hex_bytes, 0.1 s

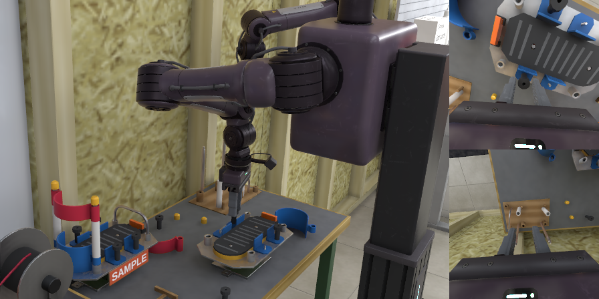R 94 482 1627, 0 100 0, -54 0 -84, 31. L 63 651 1333, 0 100 0, -30 0 -95, 31. Base. Camera 760, 2 34 94, 100 -5 0

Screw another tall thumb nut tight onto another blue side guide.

800800800800800800B708088087F7801809528B84800800800
